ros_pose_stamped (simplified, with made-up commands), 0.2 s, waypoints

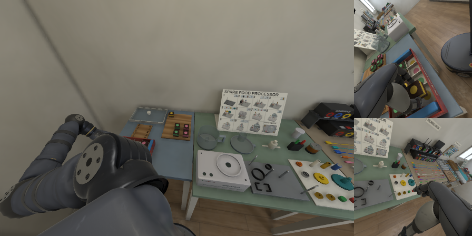R 541 -155 352, 0 0 -100, 100 0 0, 96, tips 15 -12 123, 21 106 124, 4 106 125, -13 107 122, -28 104 102. L 15 593 87, 0 0 -100, -73 69 0, 20, tips 15 -23 124, 15 -71 125, 7 -44 69, -10 -41 61, -21 -40 55. Base. Head 54 41. Camera 99 68 660, 44 61 -66, 81 -59 0
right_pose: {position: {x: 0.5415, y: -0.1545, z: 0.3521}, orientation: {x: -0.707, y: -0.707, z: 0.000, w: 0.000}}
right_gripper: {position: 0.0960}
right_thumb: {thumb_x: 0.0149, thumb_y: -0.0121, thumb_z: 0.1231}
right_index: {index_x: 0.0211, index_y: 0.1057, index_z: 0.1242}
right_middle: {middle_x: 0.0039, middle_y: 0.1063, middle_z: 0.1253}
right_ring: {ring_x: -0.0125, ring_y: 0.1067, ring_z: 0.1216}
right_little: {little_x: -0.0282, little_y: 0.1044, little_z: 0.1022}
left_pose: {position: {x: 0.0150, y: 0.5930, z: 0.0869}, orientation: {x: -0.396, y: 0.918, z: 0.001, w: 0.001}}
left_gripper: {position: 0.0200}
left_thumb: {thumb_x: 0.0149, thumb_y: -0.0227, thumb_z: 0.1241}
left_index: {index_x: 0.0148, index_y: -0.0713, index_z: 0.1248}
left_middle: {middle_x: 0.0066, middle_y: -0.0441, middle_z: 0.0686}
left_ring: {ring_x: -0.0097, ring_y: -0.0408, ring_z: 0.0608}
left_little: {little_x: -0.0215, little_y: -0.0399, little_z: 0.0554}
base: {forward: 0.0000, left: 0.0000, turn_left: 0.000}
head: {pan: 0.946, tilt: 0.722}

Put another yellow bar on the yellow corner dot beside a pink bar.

right_pose: {position: {x: 0.5416, y: -0.1546, z: 0.3520}, orientation: {x: -0.707, y: -0.707, z: 0.000, w: 0.000}}
right_thumb: {thumb_x: 0.0149, thumb_y: -0.0120, thumb_z: 0.1231}
left_pose: {position: {x: 0.0150, y: 0.5931, z: 0.0863}, orientation: {x: -0.396, y: 0.918, z: 0.001, w: 0.000}}
left_gripper: {position: 0.0051}
left_thumb: {thumb_x: 0.0150, thumb_y: -0.0260, thumb_z: 0.1237}
left_index: {index_x: 0.0152, index_y: -0.0681, index_z: 0.1243}
left_middle: {middle_x: 0.0063, middle_y: -0.0437, middle_z: 0.0689}
left_ring: {ring_x: -0.0098, ring_y: -0.0410, ring_z: 0.0611}
left_little: {little_x: -0.0215, little_y: -0.0405, little_z: 0.0557}
head: {pan: 0.945, tilt: 0.722}
